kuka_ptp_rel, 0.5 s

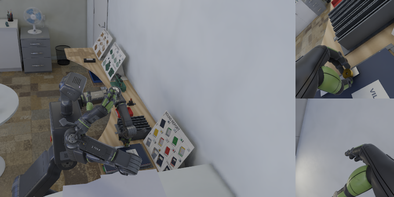R joints 102 45 28 136 70 -103 131, 140 -298 1511, 32 76 56, 75 -56 34, 96, tips 15 -12 123, 21 106 124, 4 106 125, -13 107 122, -28 104 102. L joints 95 10 -116 96 -91 101 -5, 419 100 849, 1 0 -100, 1 -100 0, 16, tips 16 -32 124, 24 -65 125, 5 -62 124, -10 -43 56, -22 -42 51. Torso joints 392. Base. Camera -91 -1352 2117, 35 80 -50, 93 -34 10

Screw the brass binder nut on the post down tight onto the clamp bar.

R: PTP_REL {A1 -0.07, A2 -0.08, A3 -0.16, A4 -0.01, A5 -0.16, A6 0.10, A7 -0.04}
L: PTP_REL {A1 6.86, A2 5.34, A3 -8.33, A4 20.37, A5 -24.59, A6 -13.26, A7 -26.16}
L: GRIP(1.0)
